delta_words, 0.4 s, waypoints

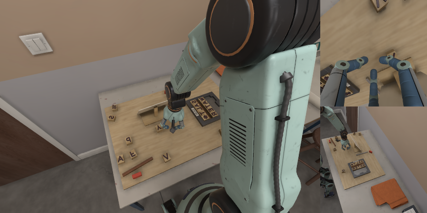R 58 621 370, -1 100 3, -80 -3 60, 31, tips 0 -24 147, 21 12 146, -20 12 147. Base. Camera 711, 0 79 62, 100 0 0

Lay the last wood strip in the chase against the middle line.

R left 73 down 3 near 84 tipnear 1 cw 12 open 1t500500500i500500501m500500500 B500500500
